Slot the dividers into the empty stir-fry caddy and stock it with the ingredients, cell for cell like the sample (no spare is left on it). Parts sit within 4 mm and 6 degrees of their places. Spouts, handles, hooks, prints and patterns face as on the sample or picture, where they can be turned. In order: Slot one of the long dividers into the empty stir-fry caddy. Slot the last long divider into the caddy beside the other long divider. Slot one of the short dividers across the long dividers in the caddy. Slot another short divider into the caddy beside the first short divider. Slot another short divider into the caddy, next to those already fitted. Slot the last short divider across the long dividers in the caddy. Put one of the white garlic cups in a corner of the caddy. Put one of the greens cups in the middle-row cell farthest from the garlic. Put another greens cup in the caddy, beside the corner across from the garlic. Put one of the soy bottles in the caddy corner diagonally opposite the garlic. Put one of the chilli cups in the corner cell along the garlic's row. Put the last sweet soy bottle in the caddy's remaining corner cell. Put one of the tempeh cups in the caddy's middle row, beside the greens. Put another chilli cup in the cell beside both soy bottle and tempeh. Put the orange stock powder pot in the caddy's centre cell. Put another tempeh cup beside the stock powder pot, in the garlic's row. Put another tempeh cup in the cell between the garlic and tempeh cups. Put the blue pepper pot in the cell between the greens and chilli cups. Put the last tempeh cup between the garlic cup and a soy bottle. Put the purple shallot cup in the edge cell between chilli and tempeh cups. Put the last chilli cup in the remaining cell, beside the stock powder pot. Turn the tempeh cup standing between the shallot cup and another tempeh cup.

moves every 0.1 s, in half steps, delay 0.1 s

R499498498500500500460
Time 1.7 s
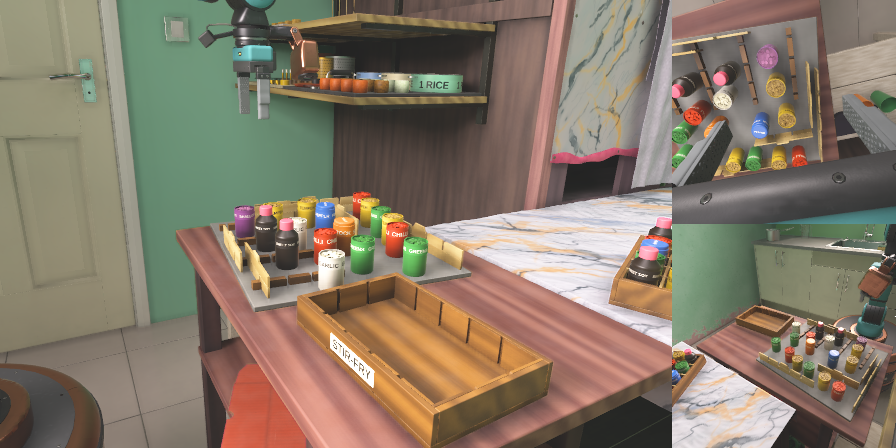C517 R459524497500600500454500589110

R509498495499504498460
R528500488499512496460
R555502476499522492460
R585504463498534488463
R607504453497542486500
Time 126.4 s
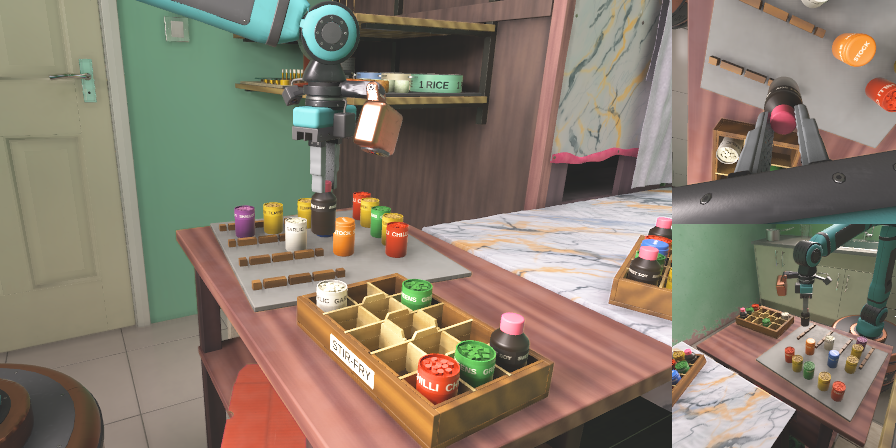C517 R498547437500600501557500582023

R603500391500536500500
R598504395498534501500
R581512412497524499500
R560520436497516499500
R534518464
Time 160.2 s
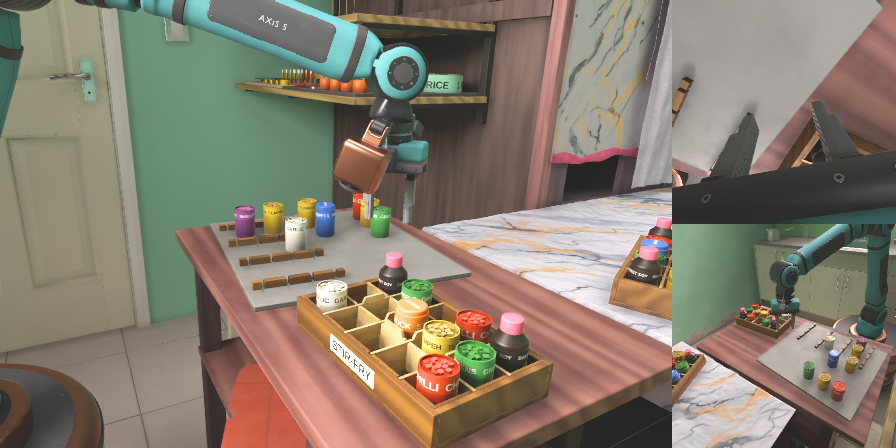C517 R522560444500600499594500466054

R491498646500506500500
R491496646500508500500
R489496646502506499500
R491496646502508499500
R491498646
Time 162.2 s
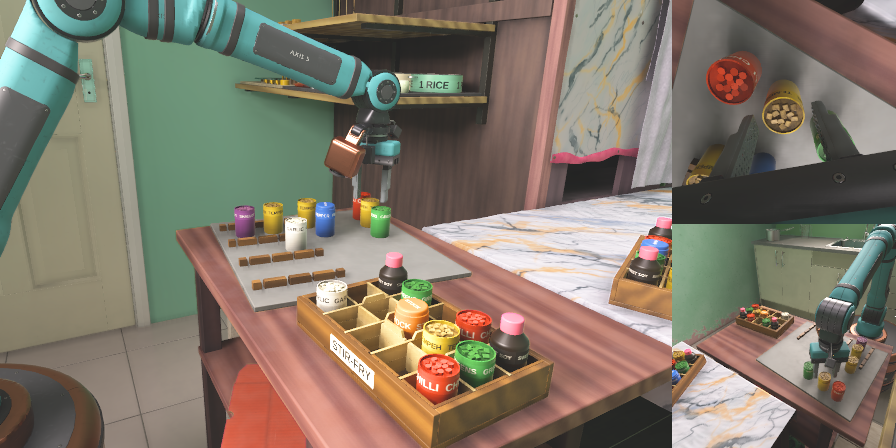C517 R520570509500600500590500457054

R497512499
hold
R497500499
hold
R500498500500500500483
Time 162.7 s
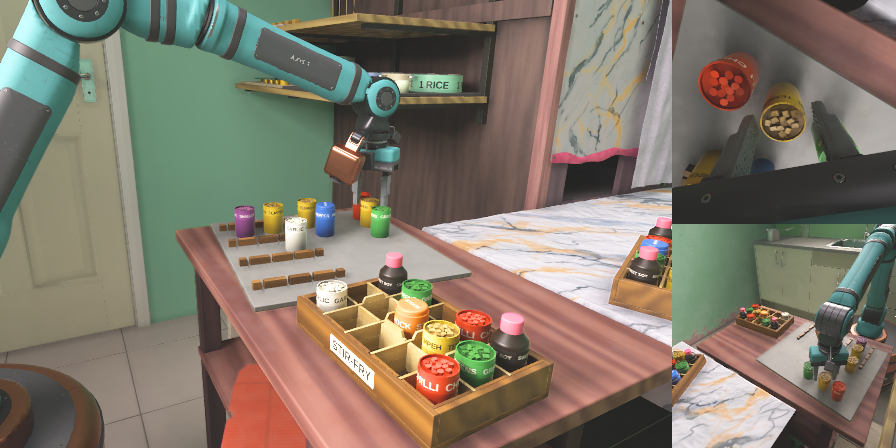C517 R520573509500600500590500457054

hold
hold
hold
R497488499
R497470499500500500496
R497440497
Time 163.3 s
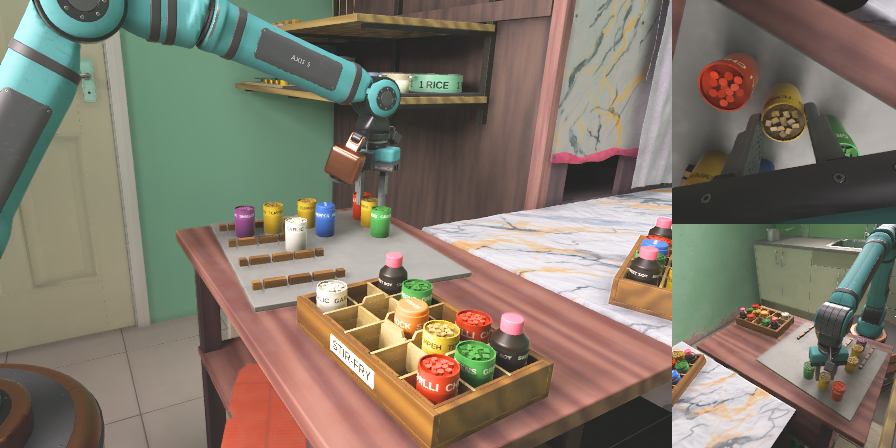C517 R520572509500600500590500457040

R497406492
R498384477
R497378456500498500500
R496400425500496500500
R494436394500494500500
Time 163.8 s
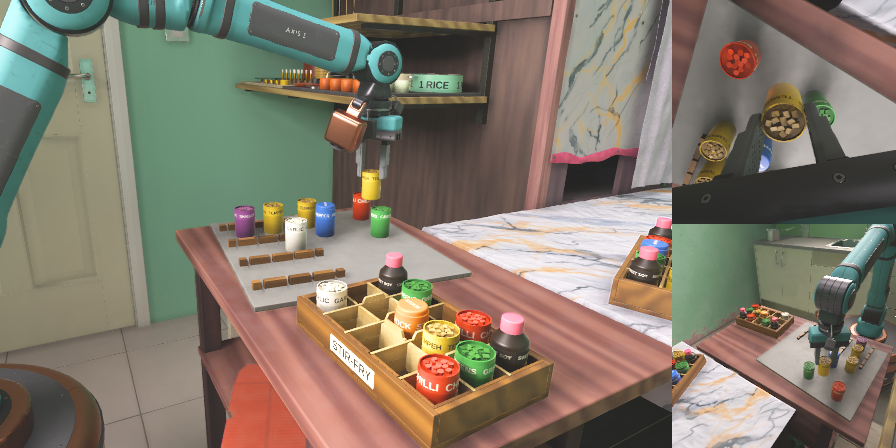C517 R520554505500600500590500457040

R495470372
R493488362500494500500
R492496358
R491496357498494501500
R491496357498494501500
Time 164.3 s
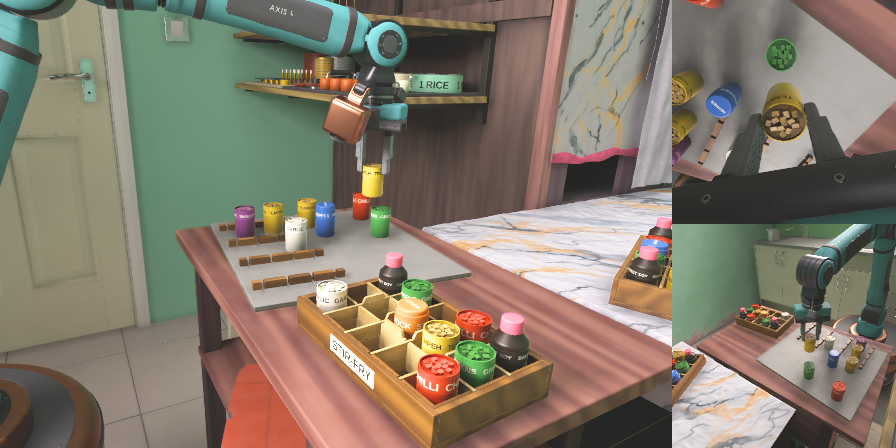C517 R519548480500600501592501461040

R493496356497494499500
R494498358499494498500
R494498358499494498500
R492498358500494500500
R491498357498494501500
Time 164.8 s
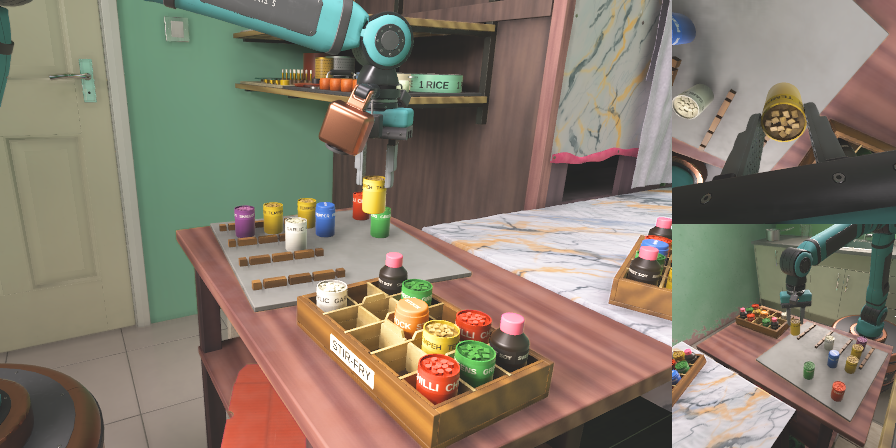C517 R517549451500600501594500465040

R491496357498494501500
R492496358497494499500
R492496358497494499500
R492498358497494499500
R492496358498494501500
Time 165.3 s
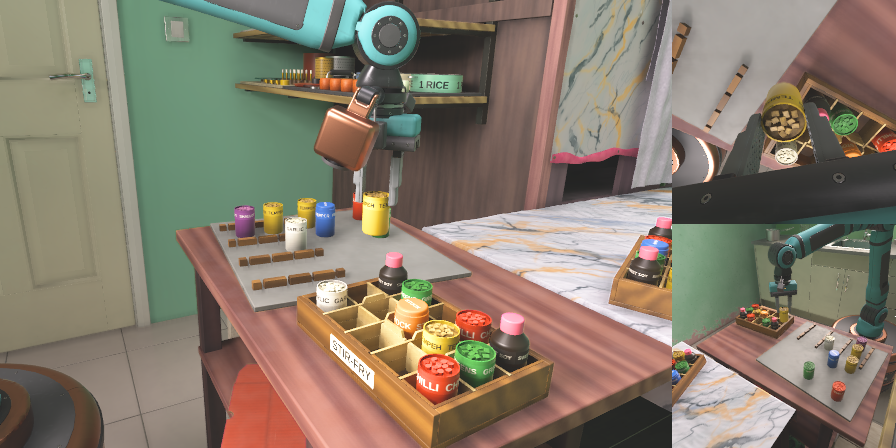C517 R516548423500600500595500469040

R494498358500494500500
R494496358500494500500
R492496358500494500500
R492500358497494499500
R491508361497494499500
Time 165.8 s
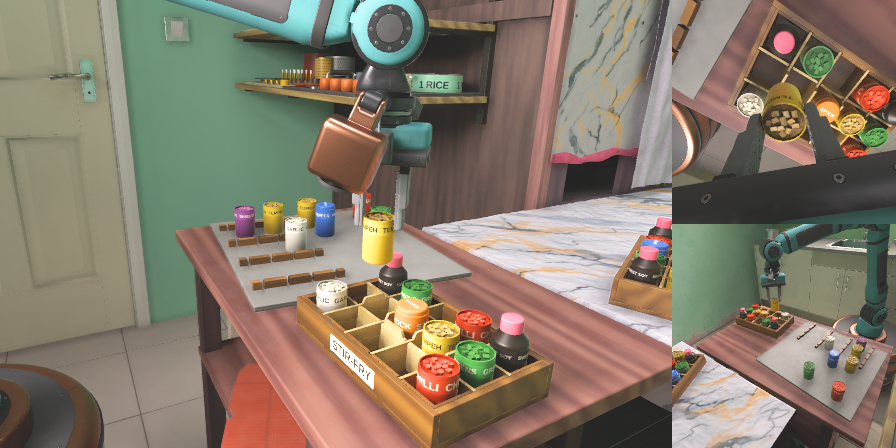C517 R514549394500600501596501473040

R494522381
R496536417
R496536455
R498524482
R496510495
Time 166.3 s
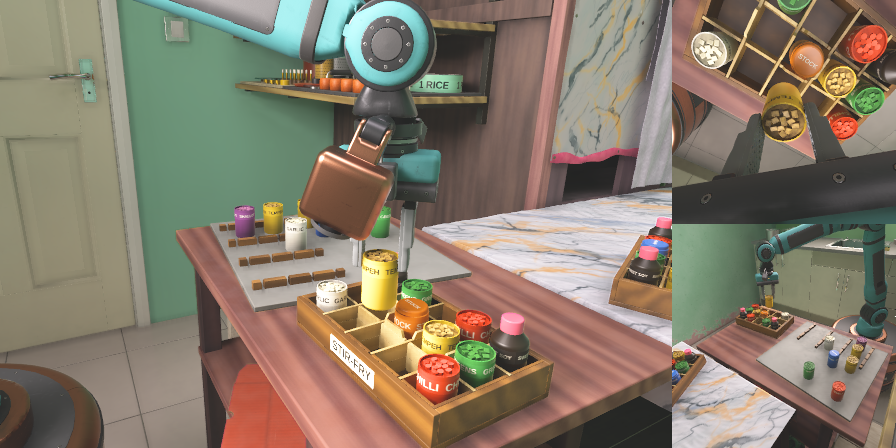C517 R513554375500600500597500475040

hold
hold
hold
R498496501500486500500
R498496501500474500500
R498496501500464500500
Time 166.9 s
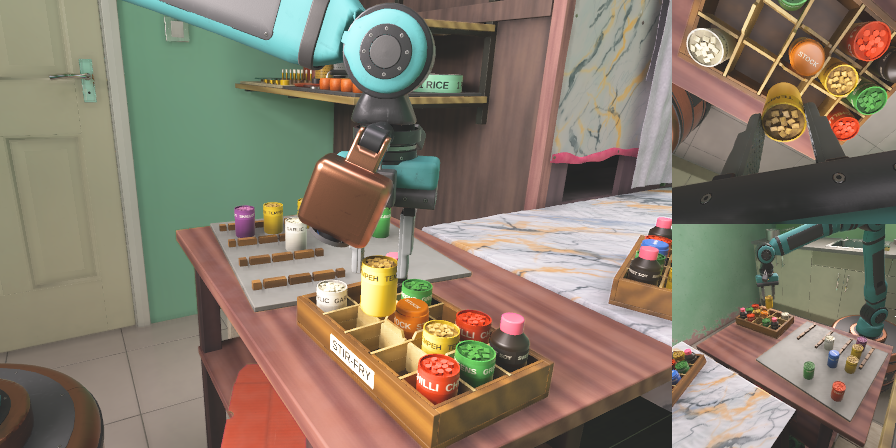C517 R513555375500600500597500477040

R498498501500460500500
R498498501500458500500
R498498501500458500500
R498496501500458500500
R498496501500460500500
